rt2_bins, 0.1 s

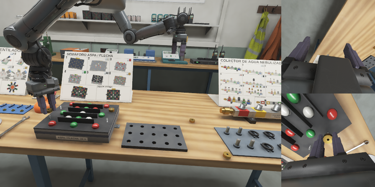R -280 -353 94, 0 0 -100, -77 -64 0, 25. L 461 -51 271, 0 0 -100, 0 -100 0, 94. Base. Camera -104 -979 399, 30 88 -38, 95 -30 4

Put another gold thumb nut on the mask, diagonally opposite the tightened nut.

0 128 128 128 128 128 165 252 128 128 128 128 128 128 0 128 128 128
